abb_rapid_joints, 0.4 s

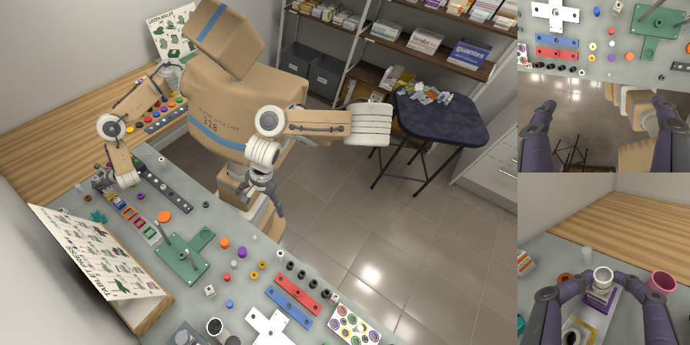R joints 76 19 -145 74 -82 -34 -26, 386 -538 83, 20 -85 -49, -97 -25 3, 21, tips 0 -20 145, 0 18 146. L joints 147 36 -114 127 -72 42 -91, 288 244 395, 0 0 -100, 0 -100 0, 126, tips 0 75 146, 0 -74 147. Torso joints 613. Base. Camera 653 414 1081, -54 -26 -80, -48 87 4
T_ROB_R: MoveAbsJ [76.3,18.9,-145.3,73.5,-81.7,-34.2,-25.9], vmax, fine, tool0;
T_ROB_R: g_MoveTo 20.7;
T_ROB_R: Set_thumb [0.0,-19.7,145.4];
T_ROB_R: Set_index [0.0,17.7,146.1];
T_ROB_L: MoveAbsJ [147.0,35.6,-113.9,127.2,-71.7,42.5,-91.3], vmax, fine, tool0;
T_ROB_L: g_MoveTo 126.1;
T_ROB_L: Set_thumb [0.0,74.6,146.0];
T_ROB_L: Set_index [0.0,-74.0,146.6];
Set_torso [612.7];
Set_base [0.0,0.0,0.0];

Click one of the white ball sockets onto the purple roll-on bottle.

T_ROB_R: MoveAbsJ [75.6,18.5,-145.4,72.3,-81.1,-34.0,-26.5], vmax, fine, tool0;
T_ROB_R: g_MoveTo 5.9;
T_ROB_R: Set_thumb [0.0,-9.4,141.8];
T_ROB_R: Set_index [0.0,3.1,140.1];
T_ROB_L: MoveAbsJ [146.9,35.6,-114.0,127.0,-71.7,42.5,-91.4], vmax, fine, tool0;
Set_base [0.0,0.1,0.0];
